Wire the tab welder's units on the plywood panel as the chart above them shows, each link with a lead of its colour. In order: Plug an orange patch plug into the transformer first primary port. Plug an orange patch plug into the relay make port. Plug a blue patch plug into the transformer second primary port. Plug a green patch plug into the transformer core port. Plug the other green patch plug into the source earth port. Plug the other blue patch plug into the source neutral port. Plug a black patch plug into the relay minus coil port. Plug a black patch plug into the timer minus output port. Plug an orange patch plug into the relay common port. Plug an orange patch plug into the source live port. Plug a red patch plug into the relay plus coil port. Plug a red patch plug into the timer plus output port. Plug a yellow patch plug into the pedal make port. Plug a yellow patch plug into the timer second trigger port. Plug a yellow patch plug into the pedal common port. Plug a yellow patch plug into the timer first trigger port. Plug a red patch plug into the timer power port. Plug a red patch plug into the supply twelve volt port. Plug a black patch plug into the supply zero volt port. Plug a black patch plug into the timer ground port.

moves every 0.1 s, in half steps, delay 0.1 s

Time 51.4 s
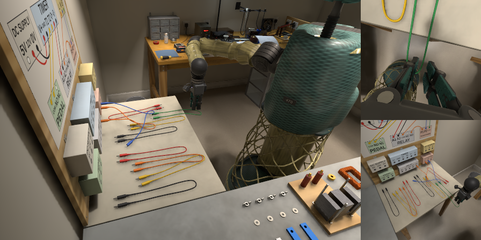C537 R525662502500600500477500597023e529615622

hold
hold
R501500497
hold
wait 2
R499474498500500500503
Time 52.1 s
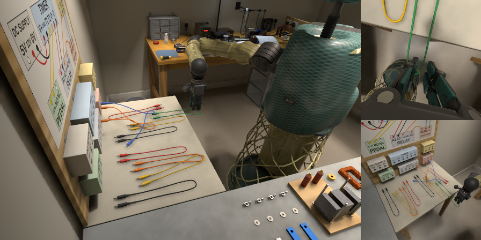C537 R525662502500600500477500597023e529614622

R492446496
R477428484
R458424473500498500540
R431442455500496500540
R409468444500496500540
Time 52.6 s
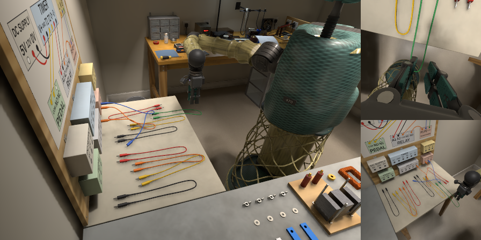C537 R517646498500600500476500597049e521599616

R398486439
R397494437500498500500
R402506441499496503500
R415522449
R448538470498498501500
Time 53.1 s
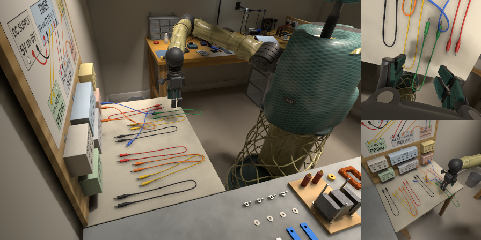C537 R491645482500600501474499596077e511572597

R481544489
R499528498
R502510499
hold
hold
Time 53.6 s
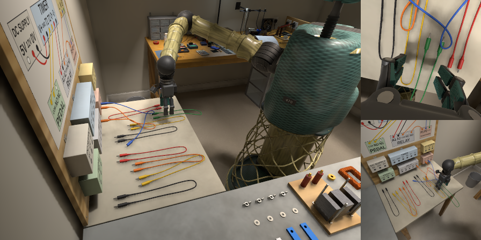C537 R486652479500600500473500596077e509572595

hold
R492510503500498500460
R485522506500494500460
R487534506500492500460
R497538502500492500460
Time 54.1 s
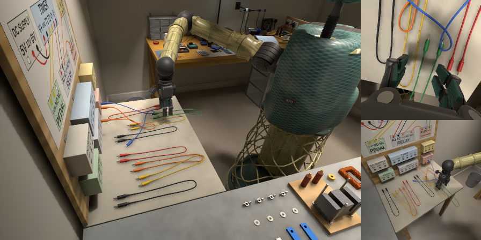C537 R484655480500600500470500595043e509573595

R502532499501494502478e494512494
R502522499e496510498
R503516501
R502510499498500501508
hold
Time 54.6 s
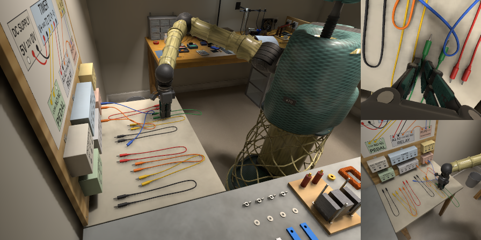C537 R483663480500600500467500594013e508574594

R500502500
hold
R497502499
R487502495
R477502487
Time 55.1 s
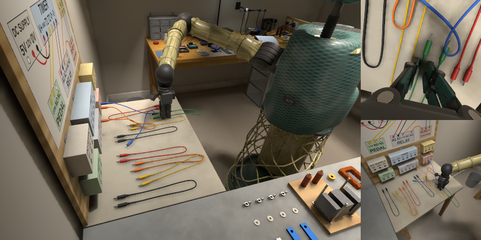C537 R483662480500600500467500594021e508574593

R482504488
R492506496500502500500
hold
hold
hold
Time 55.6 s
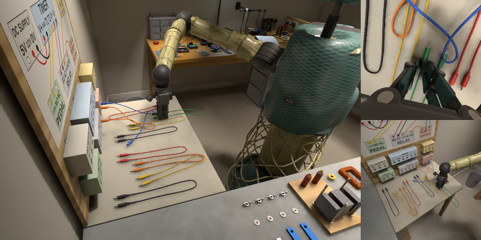C537 R480663478500600500468500595020e507572591

R500506500501500502490
R500506500501500502490
R500506500498500501490
R498504501498500501489
hold
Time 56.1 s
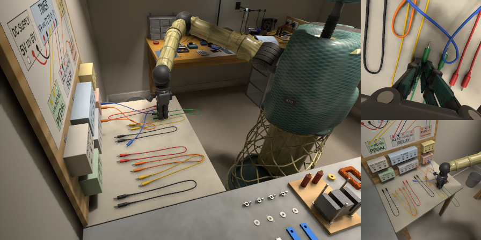C537 R480663478500600499468501595011e507573591

R500504500
hold
hold
R503478501
R499450503
R481424511
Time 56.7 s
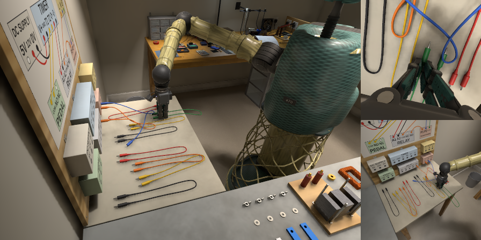C537 R480660478500600499468501595010e508572593

R456416518501502502500e511496517
R423430526e507496510
R398450531501502502500e501492497
R384464532e496492491
R383472534501502502500
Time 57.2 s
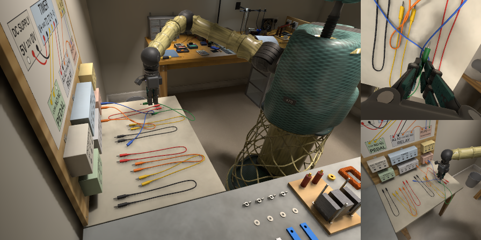C537 R461642485499600499469501595010e509571594

R383476534501504504500
R383484531
R393504524
R406524515e479496459
R429530502
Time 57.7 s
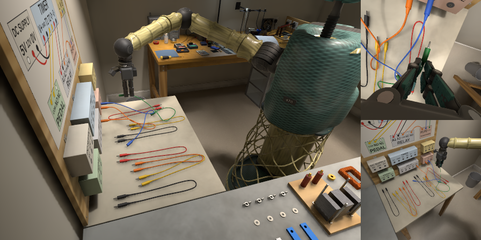C537 R430639493499600499470500596010e505567585

R452526494
R477512491
hold
hold
hold
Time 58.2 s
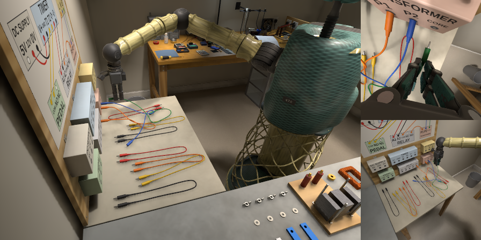C537 R421644492498600499470500596010e503566581

hold
hold
hold
hold
hold
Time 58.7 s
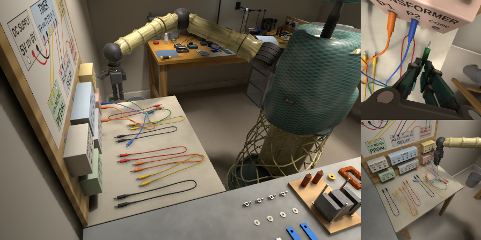C537 R422644492498600499470500596010e503566581

hold
R491496497
R481496493
R477498491
R480500492
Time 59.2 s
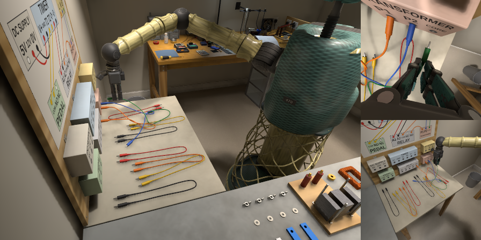C537 R419644491498600499470500596010e502565577

R484498494
R488498496
R491498497
R493498497
R494498499
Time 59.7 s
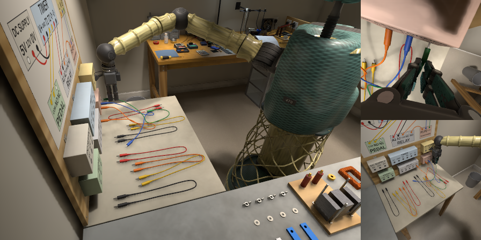C537 R415644490498600499470500596010e500565573

hold
hold
R493498497
R488498496
R487500495
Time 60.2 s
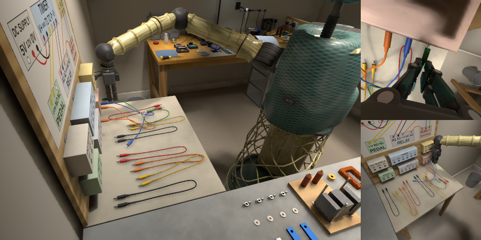C537 R413644490498600499470500595010e500564572

R487498495499502503500
R484500494
R482500495
hold
hold
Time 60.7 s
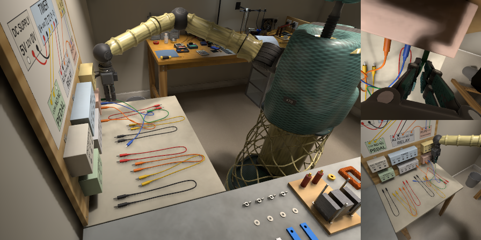C537 R412644489499600499471500596010e499564570

R494500499
R500500500499500503514
hold
hold
hold
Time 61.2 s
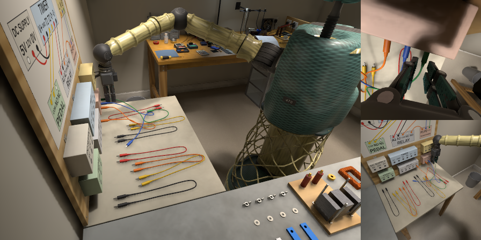C537 R412644489498600499471500596025e499564570

hold
hold
hold
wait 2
R503498501
R503496501
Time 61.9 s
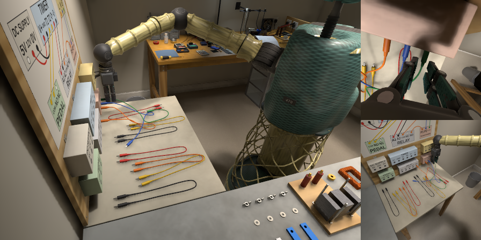C537 R412644489498600499471500596024e500564571

hold
hold
hold
R504476499e503500508
R513452501e508494516
R536440507
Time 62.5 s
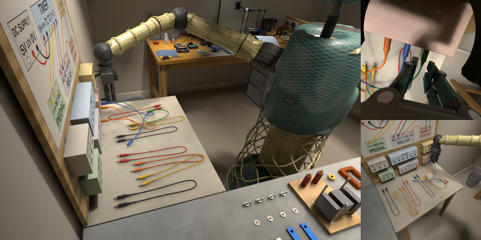C537 R412641490498600499471500596024e500564573

R563444511500498500500
R587468511500496500500
R604500511502496499500e528526573
R613520510501496497500e525542572
R612526509501496497540e525544565
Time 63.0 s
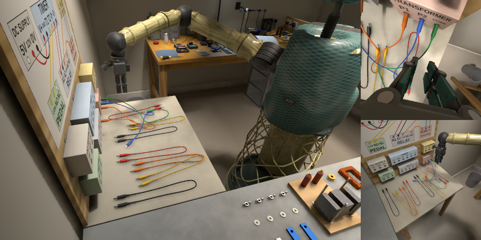C537 R433633492497600499468500595024e508568591

R613528506501494497540e524542556
R616528504502494496540e523552555
R615530502502496496540e521554549
R613534503501496497500e521552541
R603536503499494496500e520552540
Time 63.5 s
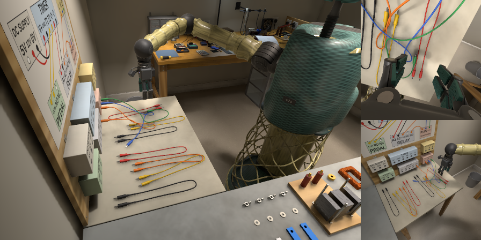C537 R464641494498600500464499593078e514581605

R587540504
R554546505501498497500
R526544502501498497500
R509526499501498497500
hold
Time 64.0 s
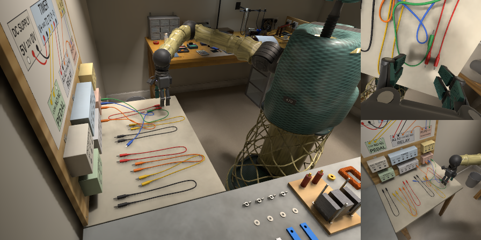C537 R479651495499600500461500592078e517588610

hold
R502498499
hold
hold
hold
R507500496500518500460
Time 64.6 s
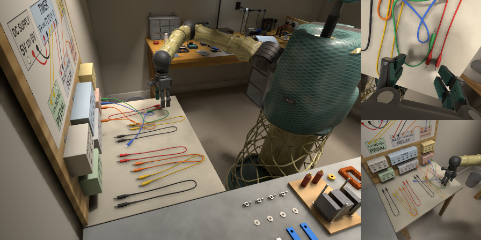C537 R479652495500600500461500592078e517588609

R510500490500538500460
R514502488500552500460
R515506487500560500460
R514512488500564500481
R510516490500566500500
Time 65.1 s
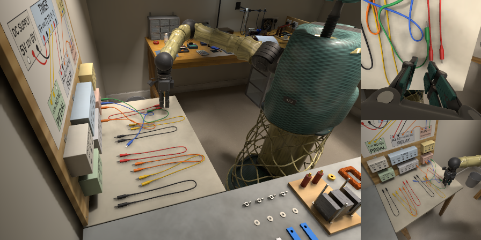C537 R483653492500600500509500600023e515585607

R508518494498566501500
R505520497498566501500
R502522499499564498500
R502522499499560498500
R502520499500544500500
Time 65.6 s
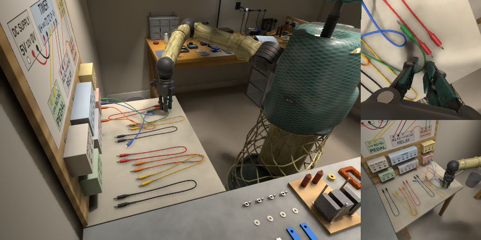C537 R484659491500600500565500576023e514585606

R502518499500528500500
R500516500500514500500
R500512500
R502506499
R502506499501500502490
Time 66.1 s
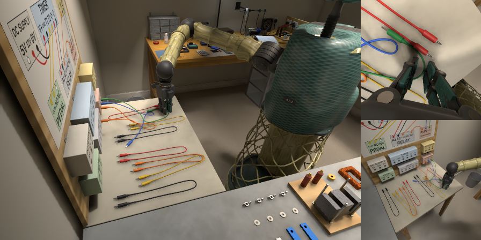C537 R483662491500600500575500567023e514584606

R502506499501500502490
R502506499500500500490
R500504500500500500493
R500504500500500500493
hold
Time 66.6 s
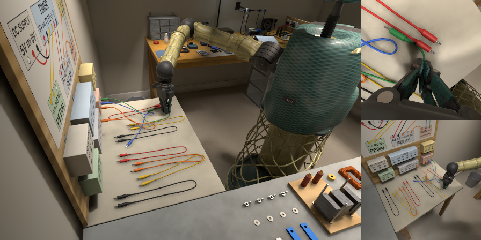C537 R484663491501600500575499567004e514585606

hold
hold
hold
hold
hold
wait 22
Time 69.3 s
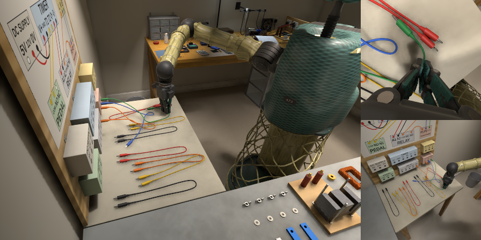C537 R484663491500600500575500566004e514585606

hold
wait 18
R515496487501492502500
R533488473501482502500e491484487
R547488463500476500500e487476477
R556494462500476500500
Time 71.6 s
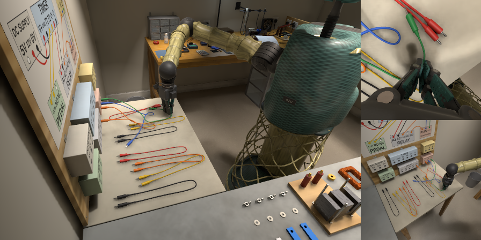C537 R490662487500600500567500574004e512581602

R546500469500480500500
R533506478500484500524
R518504488
hold
hold
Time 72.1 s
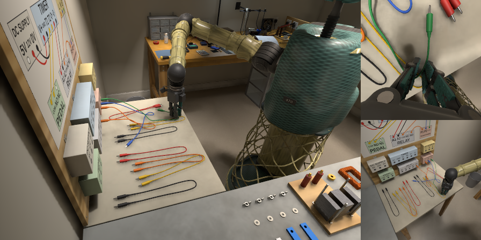C537 R497662482499600501558500582027e510576598

hold
hold
R499482498500490500496
R498462501500480500540
R496448505500468500540
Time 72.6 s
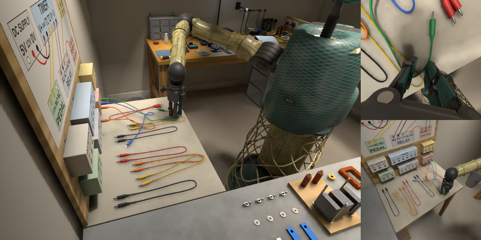C537 R497658482499600500552500586029e511576599

R492448510500460500540
R485470517500466500527
R483494521502476499500
R490504514
hold
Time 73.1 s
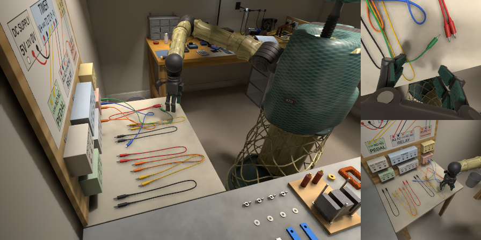C537 R494652486500600500528500596078e513580604

hold
hold
R500500500
hold
hold
